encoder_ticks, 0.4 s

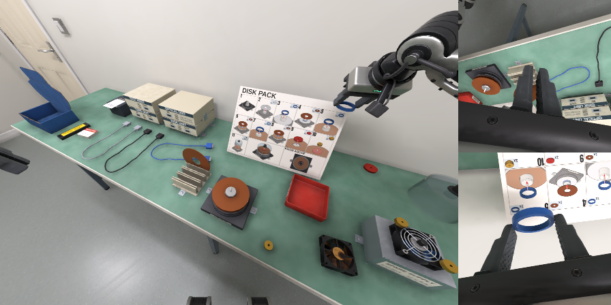R joints 76 64 -59 105 -120 85 -132, 540 -350 316, 59 -13 -80, 21 98 0, 49. L joints 95 102 -76 115 109 -94 -41, 312 416 303, 16 -25 -95, 84 54 0, 6. Torso joints 461. Base. Head 0 46. Camera 121 0 534, 70 0 -72, 0 -100 0
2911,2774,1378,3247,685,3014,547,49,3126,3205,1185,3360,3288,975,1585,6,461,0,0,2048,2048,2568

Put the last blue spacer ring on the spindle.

2955,2669,1329,3377,655,3135,745,39,3127,3204,1187,3359,3289,972,1587,8,460,0,0,2048,2048,2567
